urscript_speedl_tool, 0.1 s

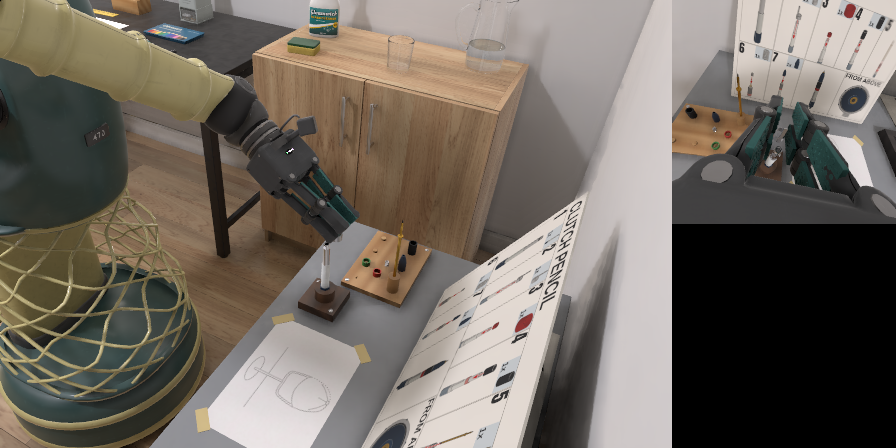R 21 468 604, 71 54 -46, -54 0 -84, 16. Base. Camera 642, 3 62 79, 100 -4 0

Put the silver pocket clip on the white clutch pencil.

speedl(in_tool([-0.024, 0.012, -0.018, 0.00, 0.00, 0.00]), a=5)
rq_move(254)
set_base([0.000, 0.000, 0.00])
